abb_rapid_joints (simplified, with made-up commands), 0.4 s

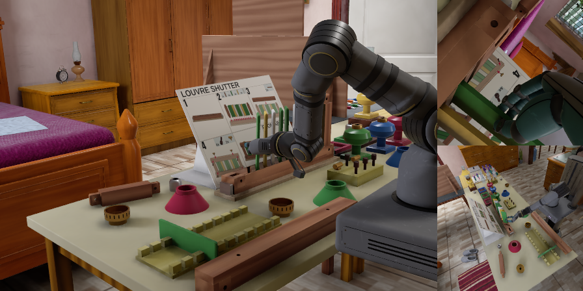R joints -49 50 -49 130 17 -58 -53, 554 -71 123, 64 -74 -19, 76 65 1, 6, tips 13 29 104, 21 48 105, 6 48 106. Torso joints 518. Base. Camera -262 1007 479, 64 -72 -25, -75 -66 -3
MoveAbsJ [-48.5,49.6,-49.0,129.6,16.7,-57.6,-52.6], v10, fine, tool0;
g_MoveTo 6.3;
Set_thumb [13.2,29.0,104.2];
Set_index [20.5,48.0,105.5];
Set_middle [5.9,47.8,105.7];
Set_torso [518.1];
Set_base [0.0,0.0,0.0];

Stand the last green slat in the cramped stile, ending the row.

g_MoveTo 12.5;
Set_thumb [13.2,26.7,104.2];
Set_index [20.5,51.8,105.5];
Set_middle [5.9,53.1,105.7];
Set_base [-0.1,-0.1,0.0];
